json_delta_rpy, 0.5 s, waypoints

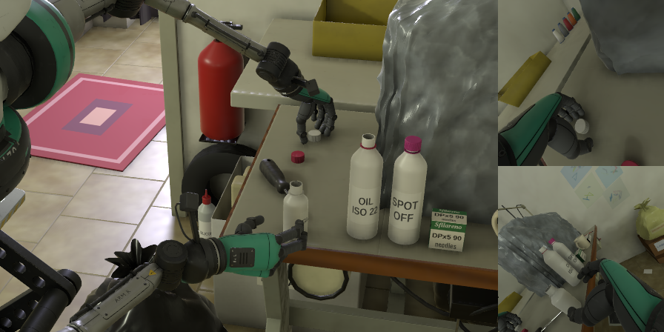R 506 186 76, 18 97 -19, 98 -18 2, 56, tips 15 11 124, 23 82 125, 6 83 125, -10 40 66, -21 39 60. L 502 634 17, 1 1 -100, -64 -77 -1, 46, tips 15 -17 124, 21 -77 126, 4 -78 125, -12 -78 122, -27 -80 109. Camera 723 -959 872, -20 84 -50, 98 22 -1

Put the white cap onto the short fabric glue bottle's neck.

{"right": {"position": {"x": 8.5, "y": 60.2, "z": -9.6}, "thumb": {"thumb_x": 0.1, "thumb_y": -0.1, "thumb_z": 0.0}, "middle": {"middle_x": 0.8, "middle_y": 0.1, "middle_z": 0.0}, "little": {"little_x": 0.4, "little_y": 0.0, "little_z": 0.1}}, "left": {"position": {"x": -0.9, "y": 3.1, "z": 0.6}, "grip": 0.18, "thumb": {"thumb_x": 0.1, "thumb_y": -14.2, "thumb_z": 0.2}, "index": {"index_x": 0.0, "index_y": 14.7, "index_z": 0.1}, "middle": {"middle_x": 0.0, "middle_y": 13.3, "middle_z": 0.1}, "ring": {"ring_x": 0.0, "ring_y": 13.6, "ring_z": 0.1}, "little": {"little_x": -0.1, "little_y": 14.9, "little_z": 0.0}}}
